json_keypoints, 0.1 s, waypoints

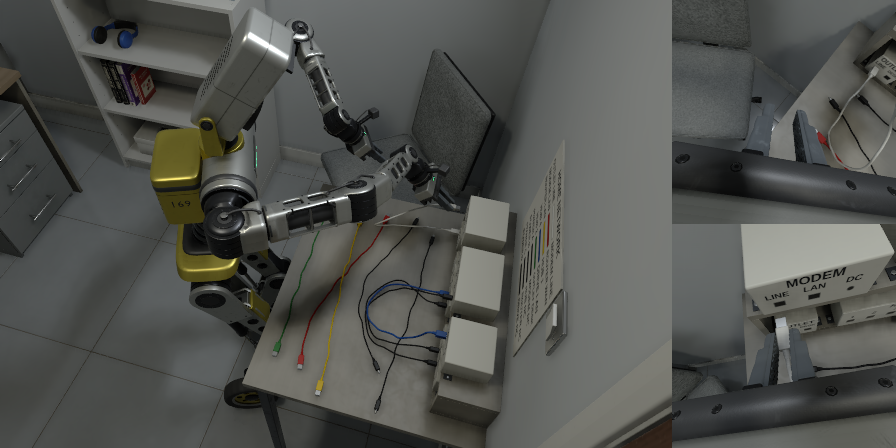R 639 14 158, 67 -26 -69, -37 -93 0, 14. L 465 205 183, 65 6 -76, 9 -100 1, 23. Base. Camera 196 -890 1285, 8 61 -79, 99 -11 1
{"right": {"points": [558.9, 45.1, 241.2, 645.5, 29.2, 157.8, 633.1, -2.2, 157.8]}, "left": {"points": [387.3, 198.5, 273.8, 467.0, 183.8, 182.8, 463.0, 226.4, 182.5]}, "base": [0.0, 0.0, 0.000]}

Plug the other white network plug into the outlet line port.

{"right": {"points": [562.2, 44.6, 241.5, 645.7, 21.9, 157.8, 638.3, 3.3, 157.8]}, "left": {"points": [378.4, 208.8, 276.8, 457.5, 196.1, 184.8, 452.3, 239.5, 184.7]}, "base": [0.1, -0.1, 0.000]}
